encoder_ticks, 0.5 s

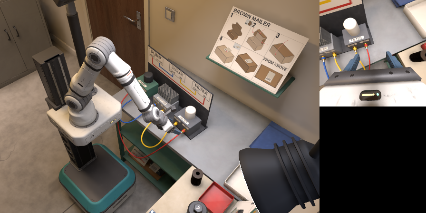R joints -20 23 126 81 29 57, 497 272 198, 21 59 -78, 94 -34 -1, 80. Torso joints 564. Base. Camera 1033 -466 1374, -44 50 -75, 74 68 2
1822,2307,3478,2973,2380,2696,80,564,0,0,2048

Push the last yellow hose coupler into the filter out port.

1834,2300,3478,2984,2388,2687,80,564,0,0,2048
